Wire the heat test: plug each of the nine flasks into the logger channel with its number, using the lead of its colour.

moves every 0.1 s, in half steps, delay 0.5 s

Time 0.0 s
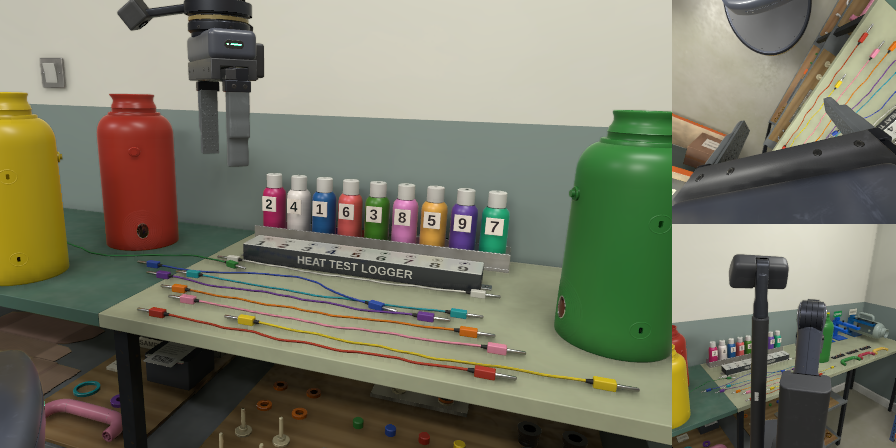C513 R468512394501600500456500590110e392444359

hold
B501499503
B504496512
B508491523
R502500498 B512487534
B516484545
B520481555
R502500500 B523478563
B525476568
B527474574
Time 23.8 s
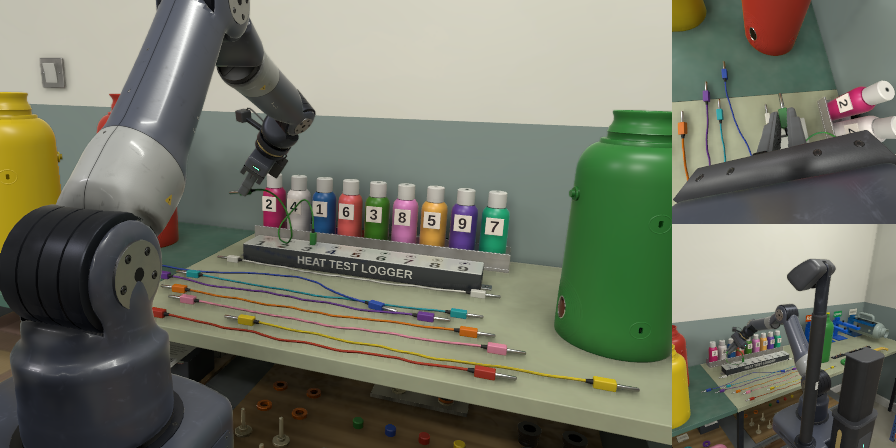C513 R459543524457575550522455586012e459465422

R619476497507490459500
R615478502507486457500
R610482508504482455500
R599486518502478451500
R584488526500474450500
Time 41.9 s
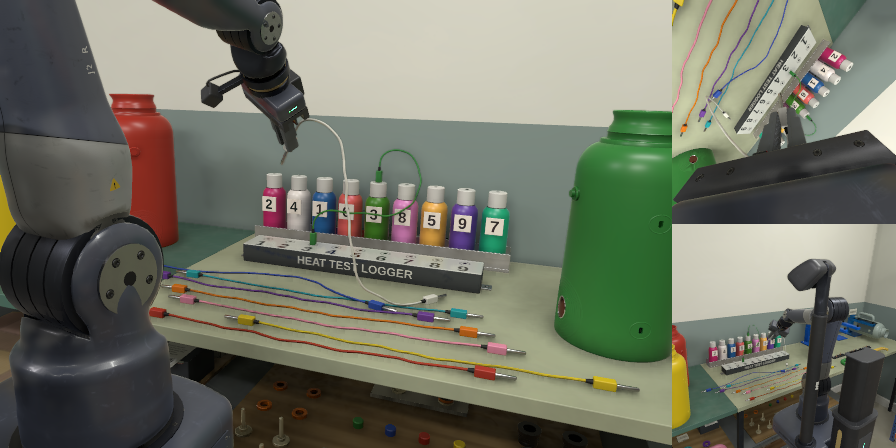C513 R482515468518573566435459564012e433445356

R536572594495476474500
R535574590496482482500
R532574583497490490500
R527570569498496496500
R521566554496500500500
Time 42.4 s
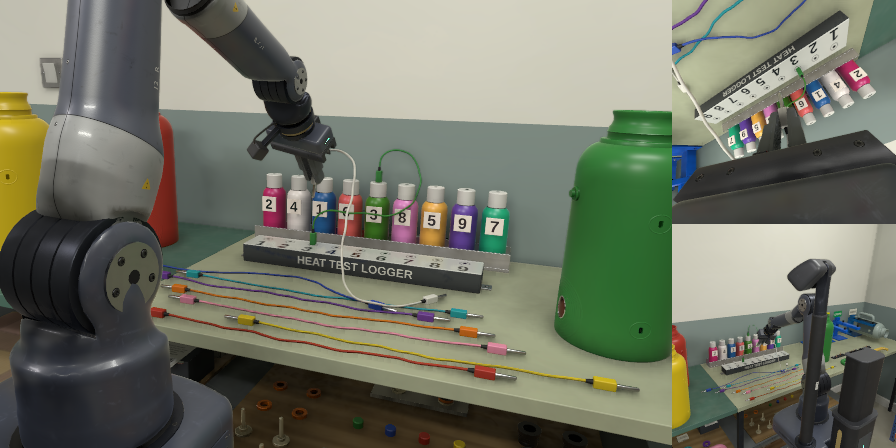C513 R493534495524575562413488548012e449447389

R515554538
R511546527498500502500
R506530515
R505518507498500500500
hold
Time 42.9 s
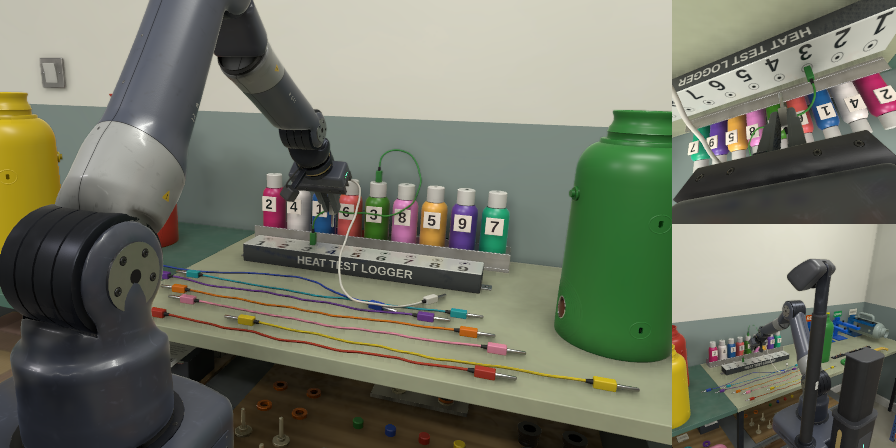C513 R502554517525575561407500538012e459460416

R500500498
hold
hold
hold
hold
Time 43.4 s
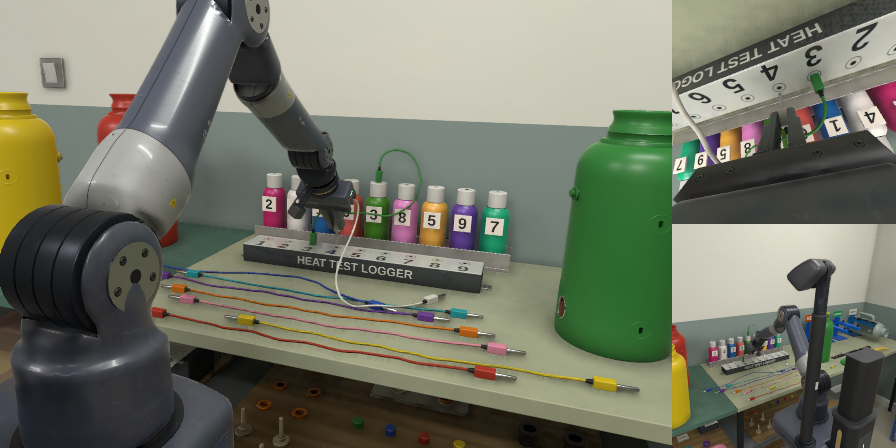C513 R504563523525577559408500538012e463469425

hold
R500500498
R498504500
R498508500
R500512498502500500500
R500514498
R500514498
R500508498
hold
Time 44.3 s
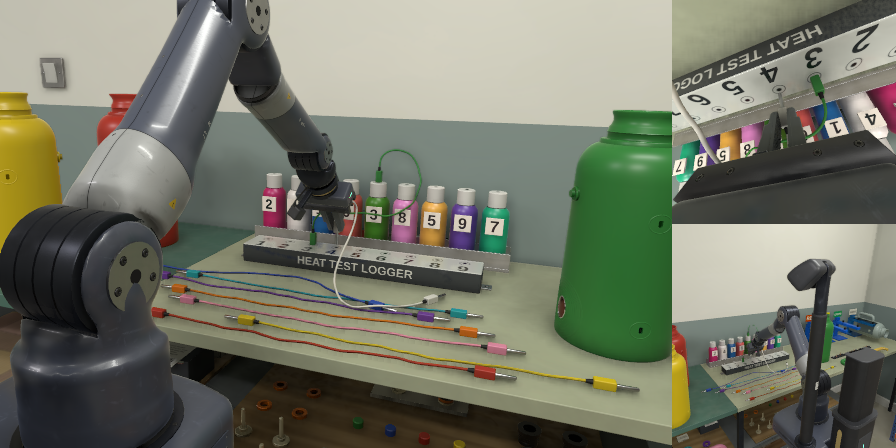C513 R504564523525577559408500538012e463469426

hold
hold
R500512498
R500522498
R500526498498500502500
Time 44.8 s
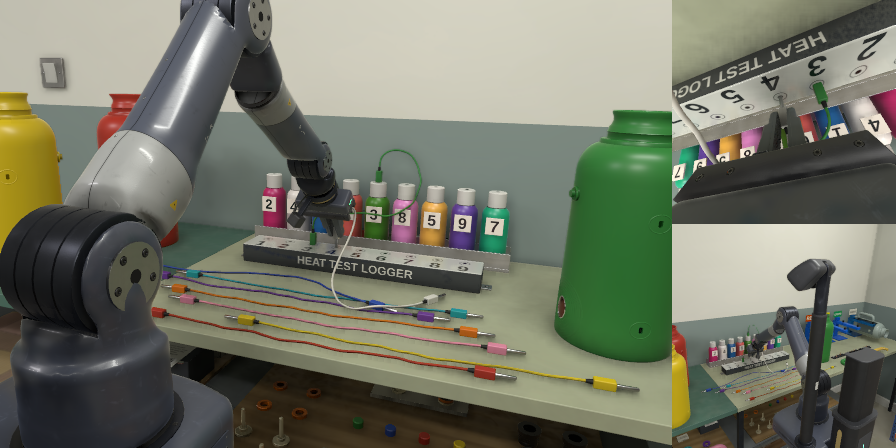C513 R504567523525576560408500538012e464471427

R500522498496500502500
R500522498
R500526498
R500524496
R500522496496500502500
R500526498
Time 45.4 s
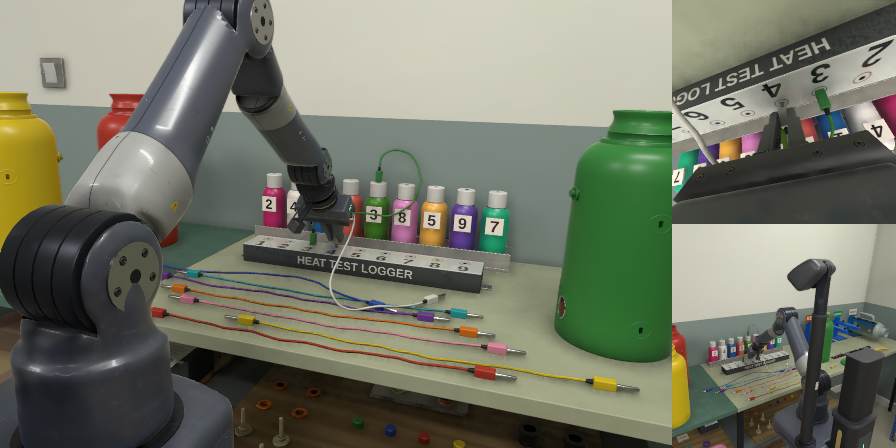C513 R504570523525576560408500538012e464472429

R500530496494500503500
hold
R500532496
hold
hold
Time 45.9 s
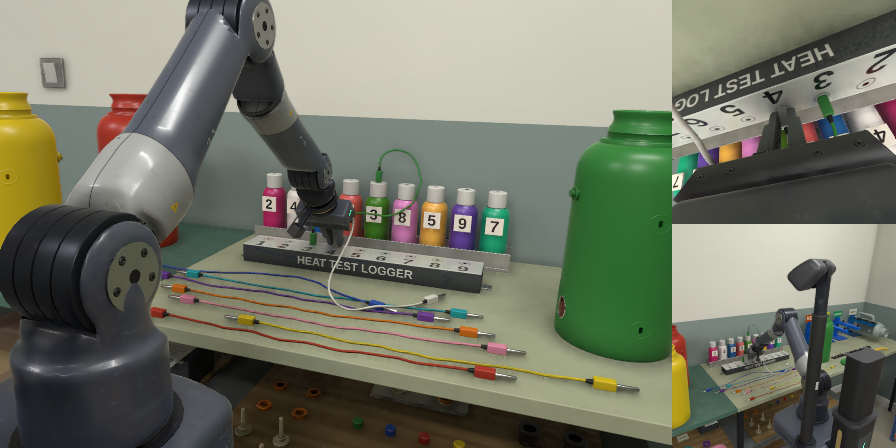C513 R504572523525576560408500538012e465473430

R500520498496500502500
R500508498498500502500
R500500498500500500500
R500496498
R500494498
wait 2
R500496498500500500524
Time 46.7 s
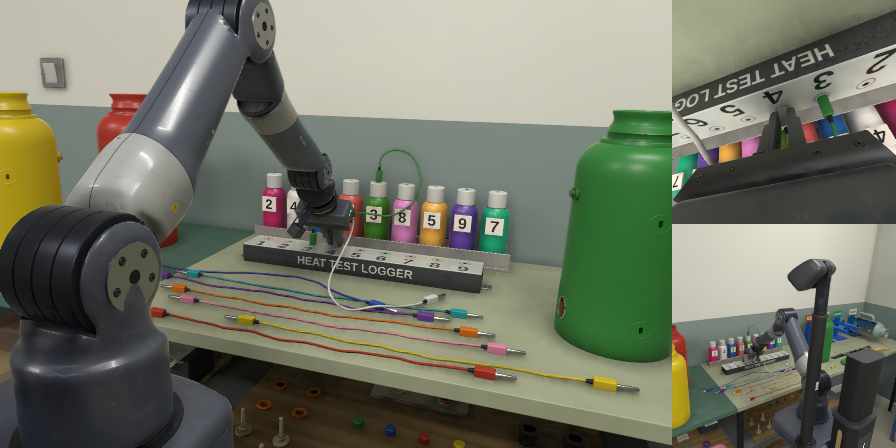C513 R504572523525576560407500538012e465473430

R500498498
hold
R499500494
R496490486
R493478477
